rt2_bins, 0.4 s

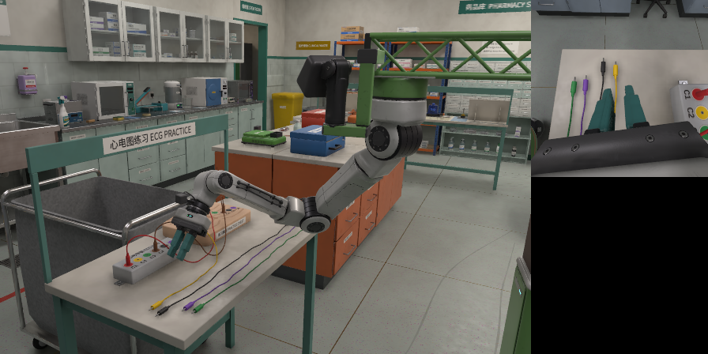R 857 219 113, 12 66 -74, 99 -1 15, 19. Base. Camera 245 1114 625, 35 -90 -26, -93 -37 1

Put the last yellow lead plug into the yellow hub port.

0 127 153 89 154 153 108 203 128 128 128
